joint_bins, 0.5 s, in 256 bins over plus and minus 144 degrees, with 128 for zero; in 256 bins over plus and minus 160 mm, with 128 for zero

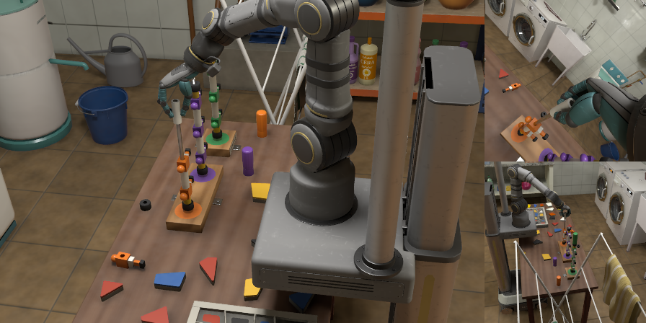R joints 43 -8 6 126 44 45 -70, 392 -127 309, -1 9 -100, 99 13 0, 11, tips 13 27 104, 20 51 105, 5 51 105. Torso joints 588. Base. Camera -20 1079 1069, 18 -79 -58, -98 -19 -4

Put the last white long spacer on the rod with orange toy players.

130 139 125 124 135 136 123 0 128 128 128 128 128 128 128 128 128 128 128 128 128
